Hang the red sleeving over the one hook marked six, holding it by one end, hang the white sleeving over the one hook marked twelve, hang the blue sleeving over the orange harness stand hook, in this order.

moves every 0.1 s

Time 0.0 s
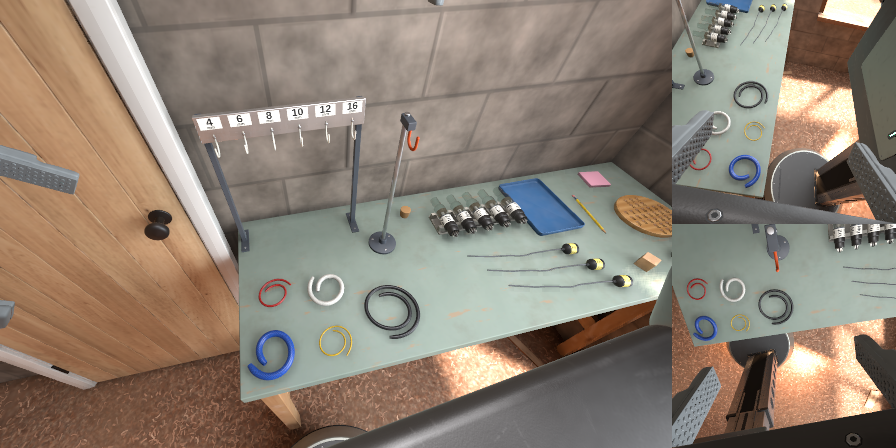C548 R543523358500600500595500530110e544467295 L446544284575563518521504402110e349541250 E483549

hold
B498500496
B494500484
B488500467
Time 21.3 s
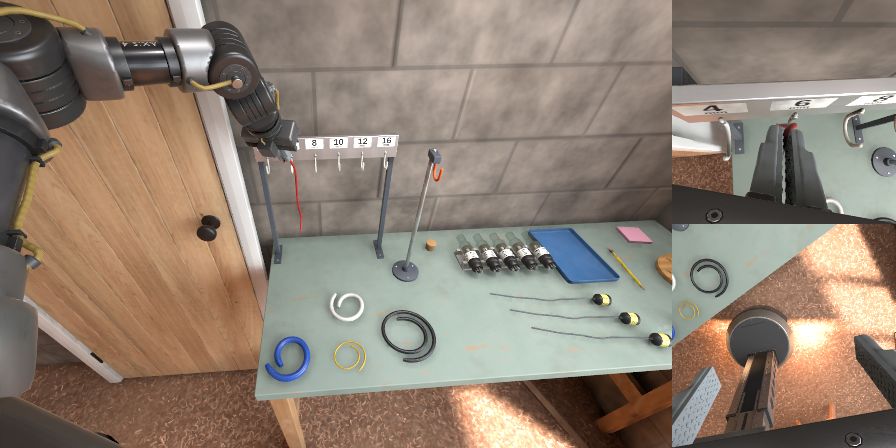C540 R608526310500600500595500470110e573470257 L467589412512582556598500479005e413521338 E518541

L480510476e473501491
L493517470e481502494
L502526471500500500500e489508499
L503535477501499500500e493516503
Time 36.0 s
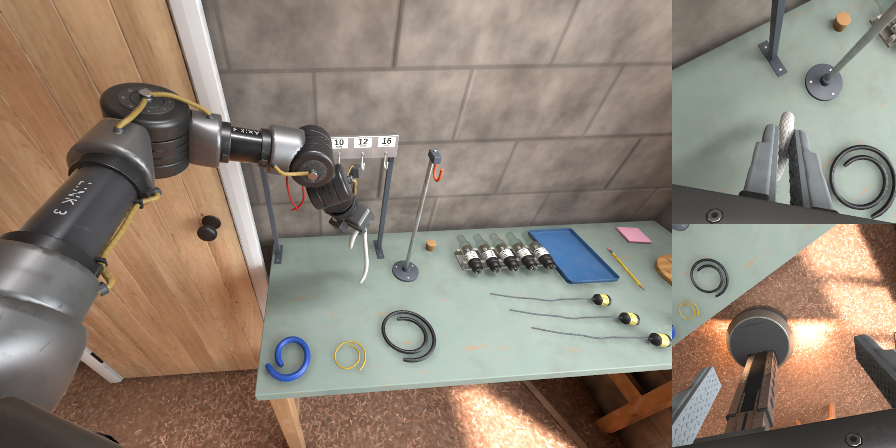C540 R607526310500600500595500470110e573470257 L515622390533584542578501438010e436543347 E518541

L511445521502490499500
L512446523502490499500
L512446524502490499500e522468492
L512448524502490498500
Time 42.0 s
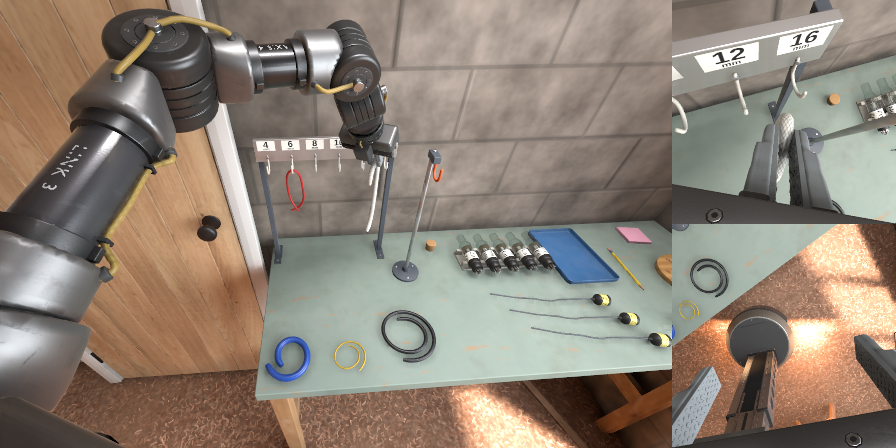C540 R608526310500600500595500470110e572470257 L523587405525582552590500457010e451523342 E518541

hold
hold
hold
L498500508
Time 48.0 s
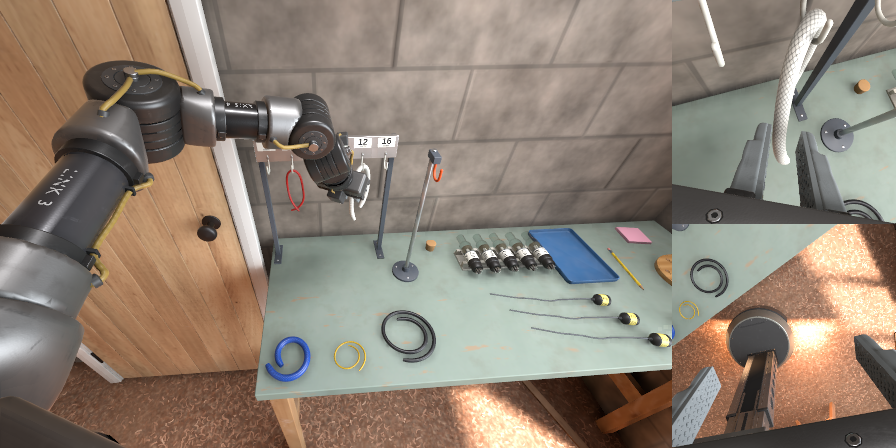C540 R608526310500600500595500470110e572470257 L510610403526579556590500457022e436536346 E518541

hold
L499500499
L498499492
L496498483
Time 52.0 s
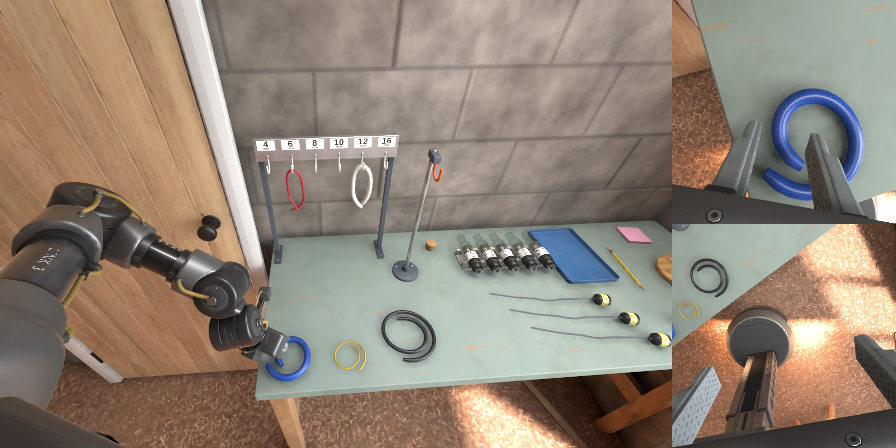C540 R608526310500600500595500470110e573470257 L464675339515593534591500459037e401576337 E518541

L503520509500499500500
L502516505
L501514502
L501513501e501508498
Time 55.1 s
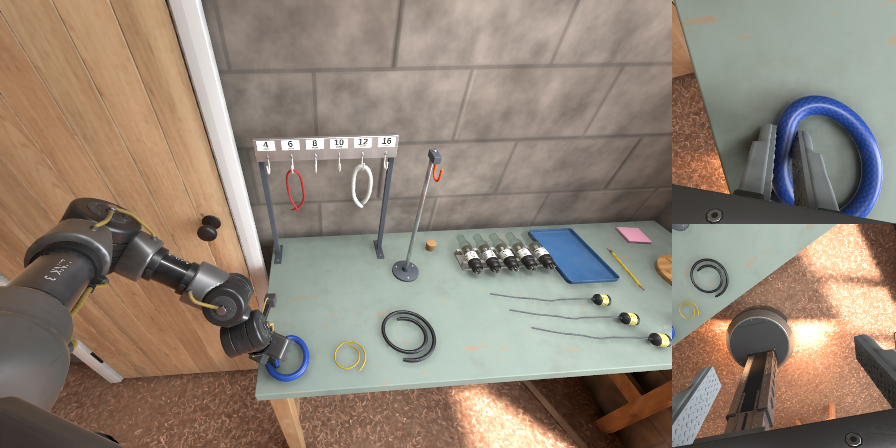C540 R608526310500600500595500470110e573470257 L465683341515593534592500460015e403582336 E518541

L512466505502500498500e509477510
L515456506503500499500
L518447507503501499500
L518445508503501499500
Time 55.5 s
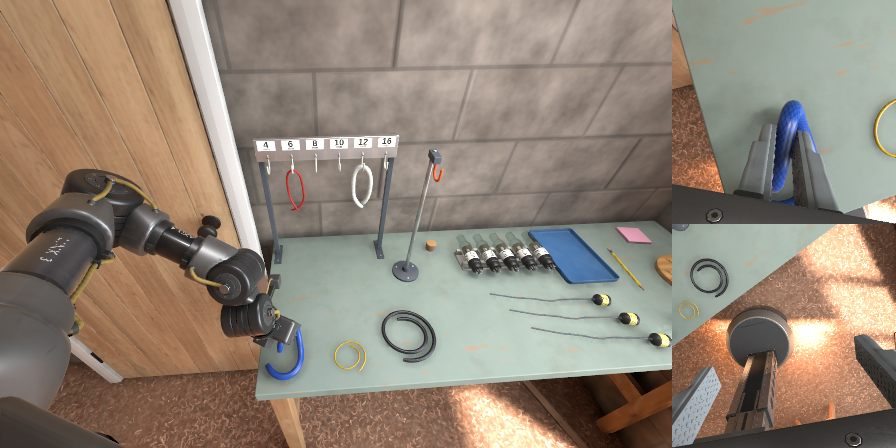C540 R608526310500600500595500470110e572470257 L471664343518591538591499459015e407572341 E518541

L519445508503500499500
L520445509503500499500e530452513
L522445509503500499500
L525447510503500499500
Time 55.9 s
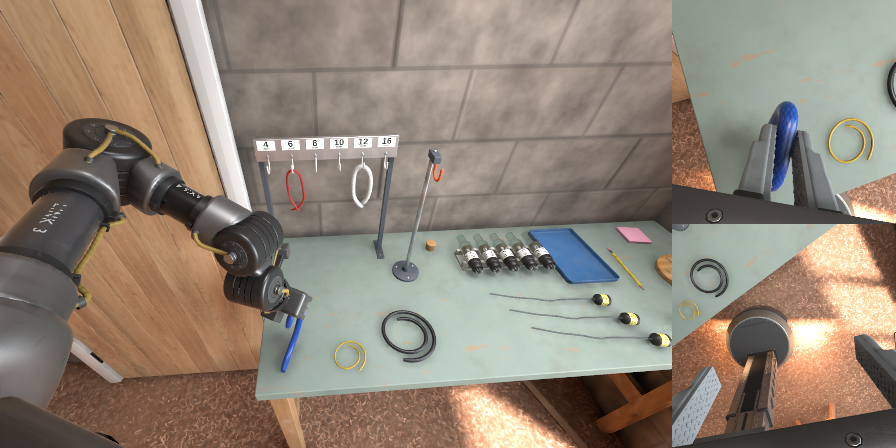C540 R608526310500600500595500470110e573470257 L479643346520589541591499459015e417554345 E518541

L530449512503500499500
L534452513503501499500
L537455514
L540460515502500499500e532464497
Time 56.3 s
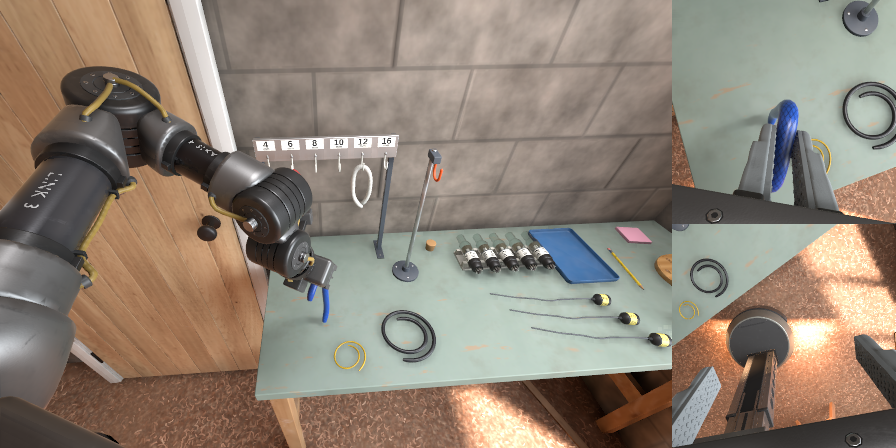C540 R608526310500600500595500470110e572470257 L492624352521587544591499458015e428538346 E518541

L543463517502500499500
L546466517502500499500
L546469517502501500500
L547469518502501499500
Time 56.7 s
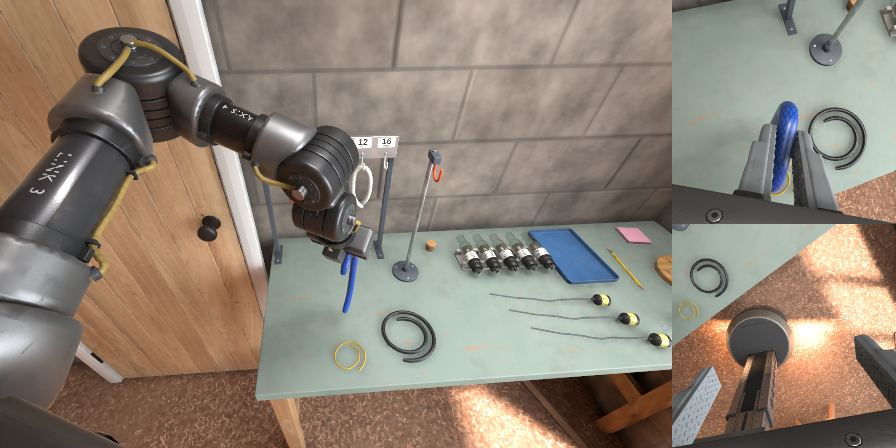C540 R608526310500600500595500470110e572470257 L508613358522586546591500458015e441528344 E518541

L548469518502500499500
L548469517502500499500
L548469517
L547469517502501499500
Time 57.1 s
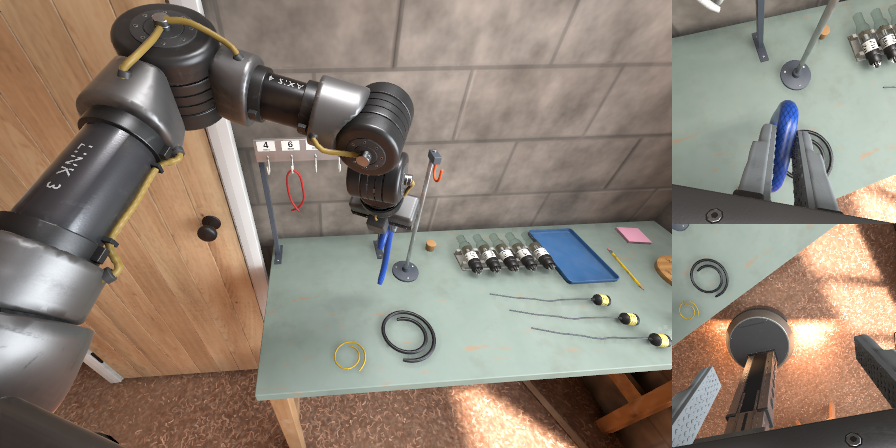C540 R608526310500600500595500470110e572470257 L529599366523585548590500457015e455522341 E518541

L547469518e535486486
L547469518502500498500
L547469517502500499500
L547469517502500499500
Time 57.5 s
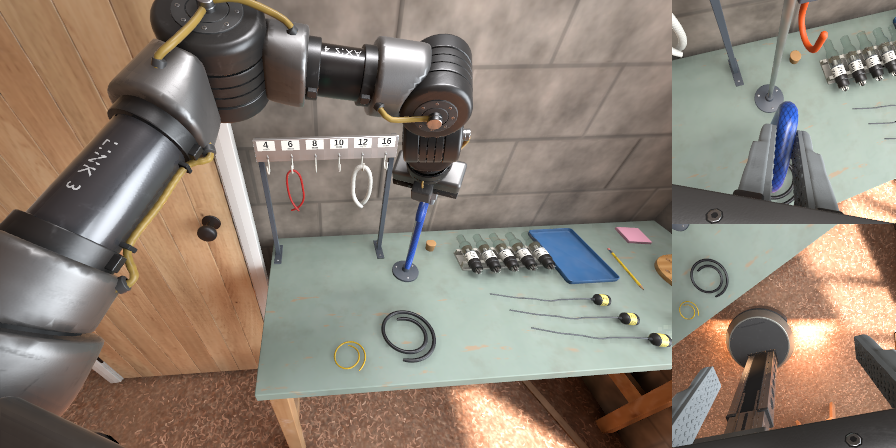C540 R608526310500600500595500470110e572470257 L545589372524584549590500457015e470518335 E518541

L546470517502501499500
L542473516
L532478512502500499500
L522485508502500499500
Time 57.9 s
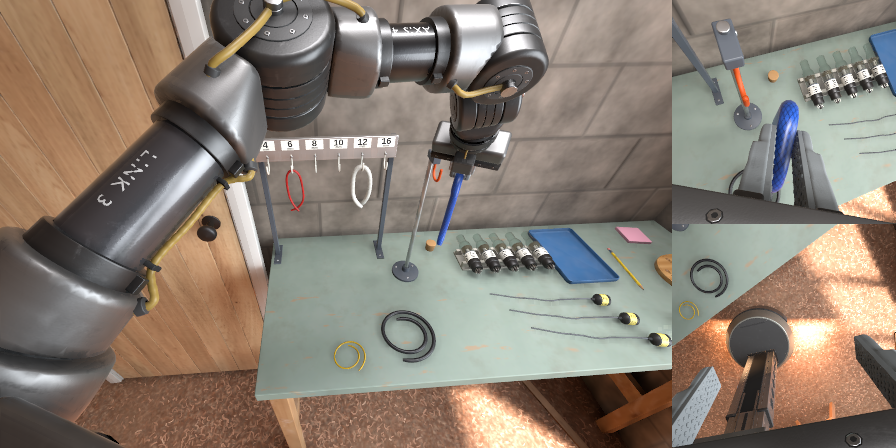C540 R607526310500600500595500470110e572470257 L562577378525583551590500457015e486516327 E518541

L510492505
hold
hold
hold
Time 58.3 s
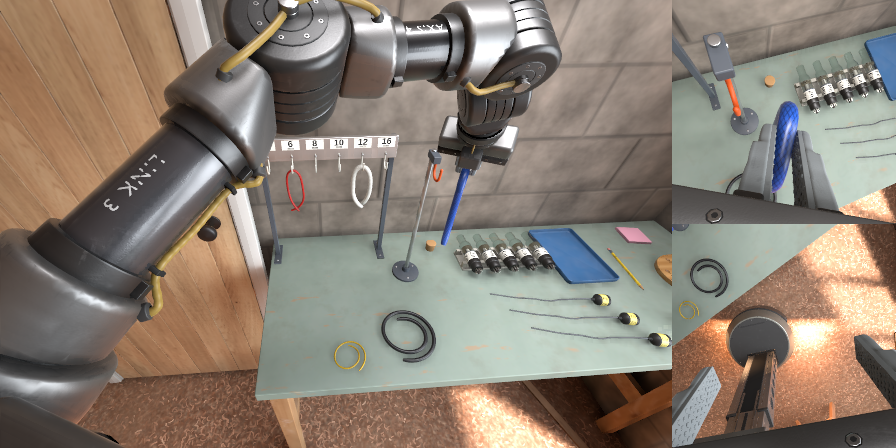C540 R608526310500600500595500470110e572470257 L564576379525582551590500456015e489516325 E518541

L500500500
hold
hold
hold
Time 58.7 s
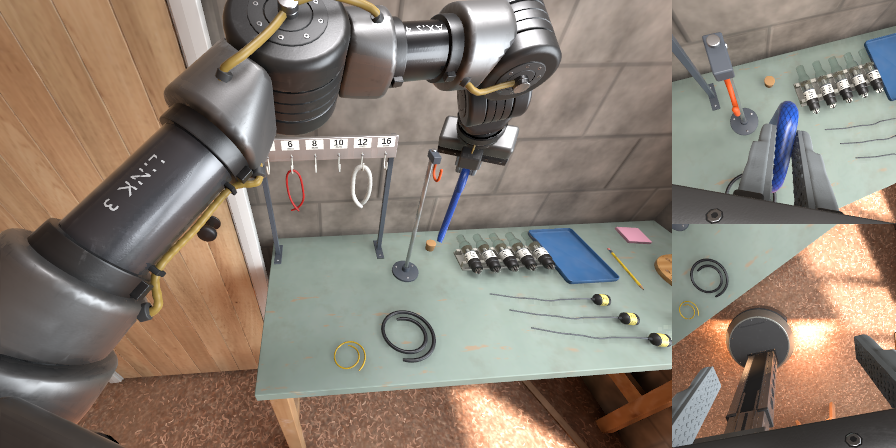C540 R607526310500600500595500470110e572470257 L564576379525582551590500456015e489516325 E518541

hold
hold
hold
hold
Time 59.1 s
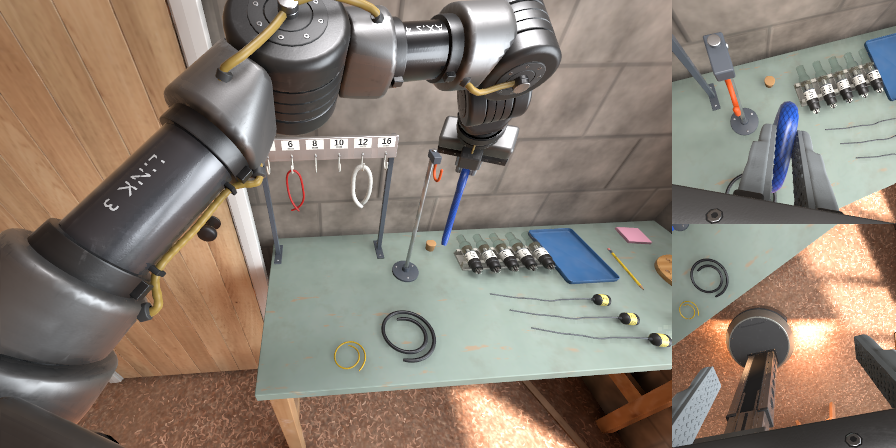C540 R608526310500600500595500470110e572470257 L564576379525582551590500456015e489516325 E518541

hold
hold
L500500500
hold
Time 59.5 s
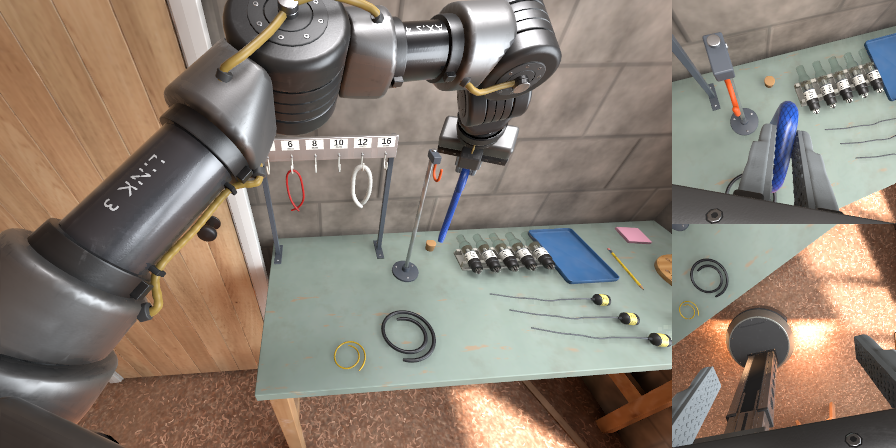C540 R608526310500600500595500470110e572470257 L564576379525582551590500456015e489517325 E518541

hold
hold
hold
hold
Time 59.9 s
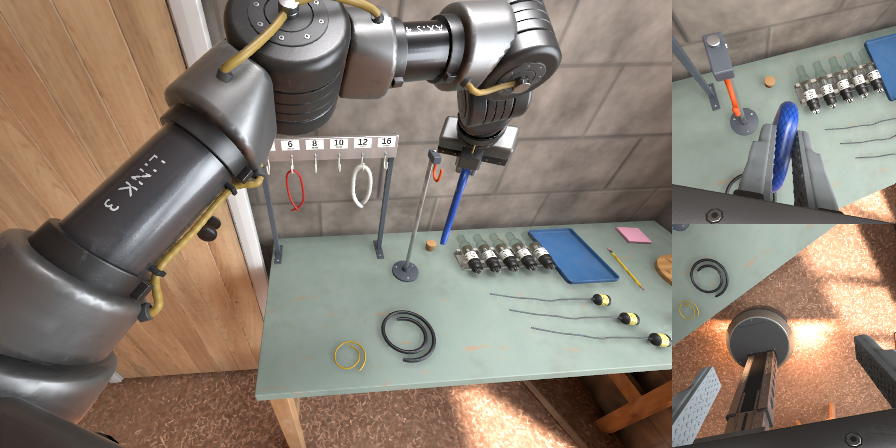C540 R608526310500600500595500470110e572470257 L564576379525582551590500456015e489517325 E518541

hold
hold
hold
hold
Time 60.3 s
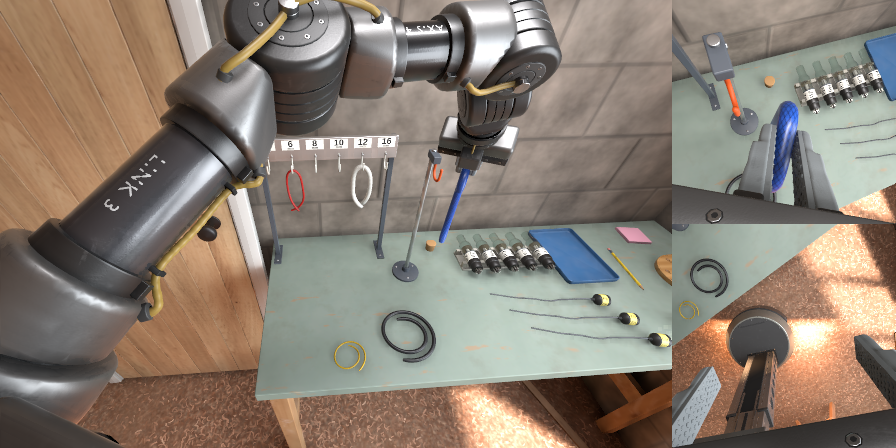C540 R608526310500600500595500470110e572470257 L564576379525582551590500456015e489517325 E518541

hold
hold
hold
hold
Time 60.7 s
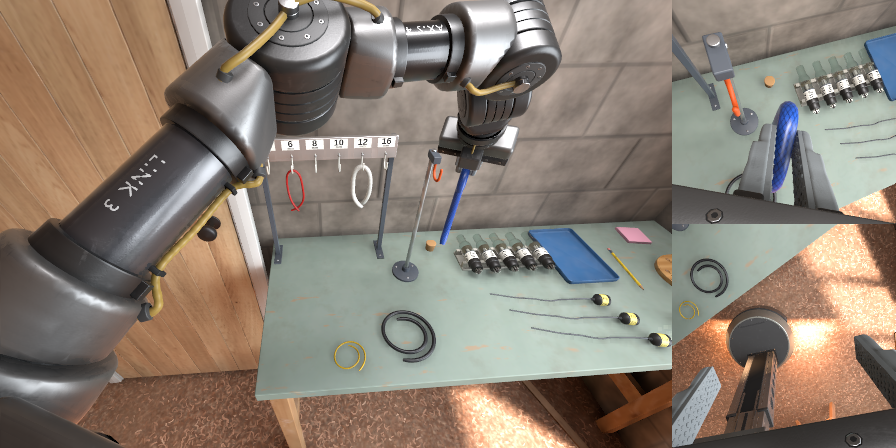C540 R608526310500600500595500470110e572470257 L564576379525582551590500456015e489517325 E518541

hold
hold
hold
hold
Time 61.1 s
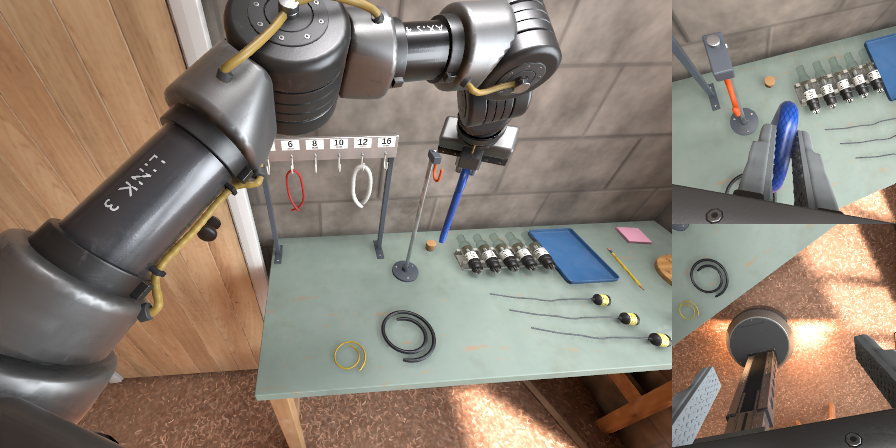C540 R608526310500600500595500470110e572470257 L564576379525582551590500456015e489517325 E518541

hold
hold
hold
hold
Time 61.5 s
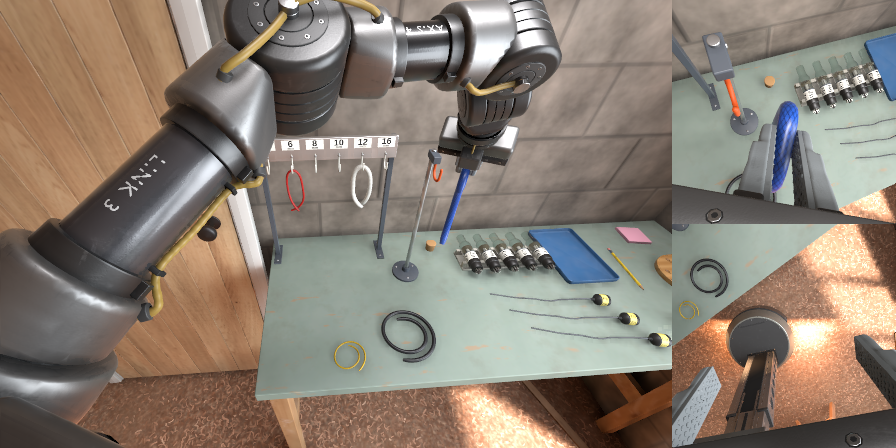C540 R608526310500600500595500470110e572470257 L564576379525582551590500456015e489517325 E518541

hold
hold
hold
hold
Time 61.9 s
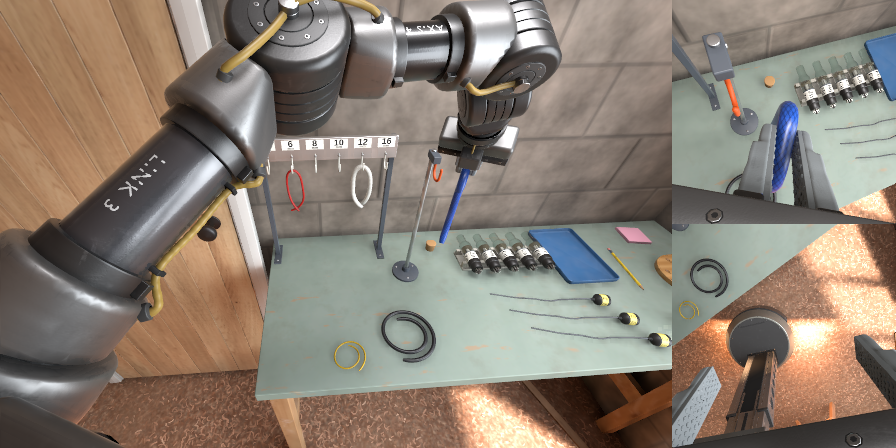C540 R608526310500600500595500470110e572470257 L564576379525582551590500456015e489517325 E518541

hold
hold
hold
hold
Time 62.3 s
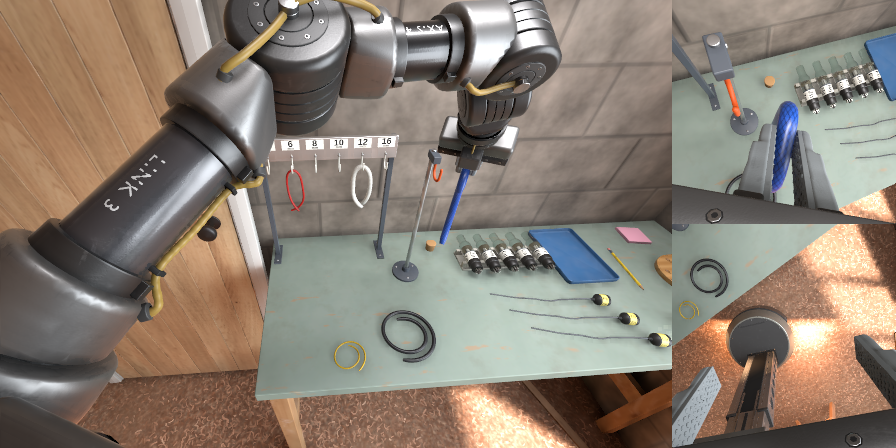C540 R608526310500600500595500470110e572470257 L564576379525582551590500456015e489517325 E518541

hold
hold
hold
hold
